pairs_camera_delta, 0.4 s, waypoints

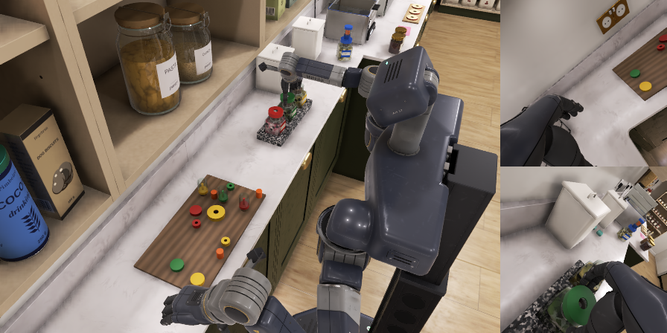R 152 -290 1653, 1 73 68, 24 -66 71, 65, tips 14 7 124, 24 87 125, 6 87 126, -10 42 57, -22 41 51. L -102 313 820, 0 73 68, 90 30 -33, 96, tips 15 12 123, 21 -106 124, 4 -106 125, -13 -107 122, -28 -104 102. Base. Camera 1047, 0 -73 -68

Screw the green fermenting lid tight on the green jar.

R: position x=+2 y=+0 z=+0 rotation rx=-0.1 ry=-32.2 rz=-29.5 grip=+3 thumb thumb_x=+1 thumb_y=-1 thumb_z=+0 index index_x=+0 index_y=+2 index_z=+0 middle middle_x=+1 middle_y=+2 middle_z=+0 ring ring_x=+0 ring_y=-1 ring_z=+5 little little_x=+1 little_y=-1 little_z=+5 | L: position x=+1 y=+0 z=+0 | base forward=+0 left=+0 turn_left=+0.0
